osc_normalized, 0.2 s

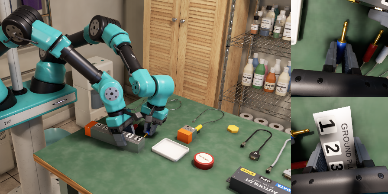R 755 3 27, 33 7 -94, 21 -98 0, 52. L 776 115 23, -12 -15 -98, -95 -26 16, 15. Camera 1470 -717 694, -59 68 -44, 75 66 2

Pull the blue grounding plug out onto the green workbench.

[0.000, 0.000, 0.000, 0.000, 0.000, 0.000, 0.11, 0.005, 0.005, -0.032, 0.042, -0.006, -0.031, 0.99]
